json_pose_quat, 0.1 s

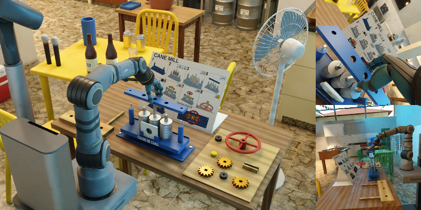R 444 -9 216, -1 -16 -99, 100 3 -1, 38, tips 14 13 105, 18 63 105, 4 63 106. Base. Camera -652 -720 985, 72 46 -52, 53 -85 0
{"arm": {"position": [0.444, -0.009, 0.216], "rotation": [0.052, 0.694, 0.715, -0.061], "gripper": 0.038, "thumb": [0.014, 0.013, 0.105], "index": [0.018, 0.063, 0.105], "middle": [0.004, 0.063, 0.106]}, "base": [0.000, 0.000, 0.000]}

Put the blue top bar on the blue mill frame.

{"arm": {"position": [0.444, -0.008, 0.198], "rotation": [0.053, 0.694, 0.715, -0.062], "gripper": 0.023, "thumb": [0.017, 0.050, 0.092], "index": [0.017, 0.039, 0.098], "middle": [0.004, 0.049, 0.101]}}
